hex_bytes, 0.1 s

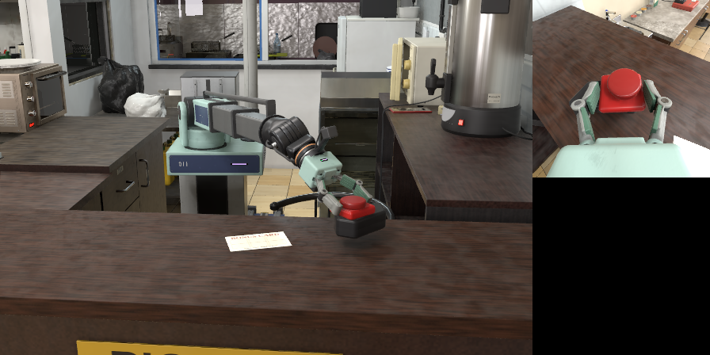R 168 409 1132, 52 44 -74, -82 0 -57, 69. Base. Camera 784, 0 30 95, 100 1 0

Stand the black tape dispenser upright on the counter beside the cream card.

7DE81D82A800800800614800800800
